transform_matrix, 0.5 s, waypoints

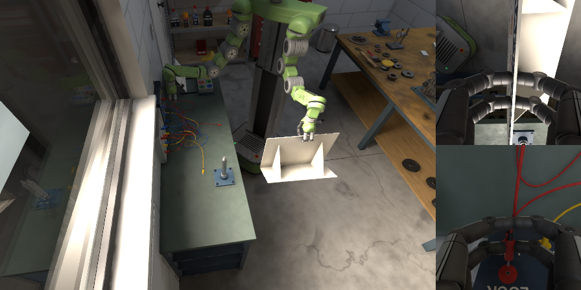R 545 -432 104, 4 -4 -100, 61 79 -1, 0, tips 18 1 128, 18 11 128, -18 12 129, -18 -9 128. L 365 492 212, 0 1 -100, 70 72 1, 0, tips 18 13 129, 18 -2 128, -18 -2 129, -18 13 129. Base. Camera 1354 697 1250, -48 -41 -78, -65 76 -1
right matrix: -0.788 0.615 0.037 0.545 0.613 0.789 -0.041 -0.432 -0.054 -0.010 -0.998 0.104; gripper: 0.000; thumb: 0.018 0.001 0.128; index: 0.018 0.011 0.128; middle: -0.018 0.012 0.129; ring: -0.018 -0.009 0.128
left matrix: -0.716 0.699 0.004 0.365 0.699 0.716 0.007 0.492 0.002 0.007 -1.000 0.212; gripper: 0.000; thumb: 0.018 0.013 0.129; index: 0.018 -0.002 0.128; middle: -0.018 -0.002 0.129; ring: -0.018 0.013 0.129
base: 0.000 0.000 0.000

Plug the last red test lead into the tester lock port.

right matrix: -0.801 0.597 0.039 0.557 0.596 0.802 -0.047 -0.444 -0.059 -0.014 -0.998 0.103; thumb: 0.019 0.017 0.113; index: 0.018 -0.017 0.107; middle: -0.018 -0.019 0.105; ring: -0.018 0.019 0.105
left matrix: -0.716 0.699 0.006 0.366 0.699 0.715 0.009 0.492 0.002 0.011 -1.000 0.213; thumb: 0.018 0.002 0.122; index: 0.018 0.014 0.115; middle: -0.018 0.014 0.116; ring: -0.018 -0.005 0.116
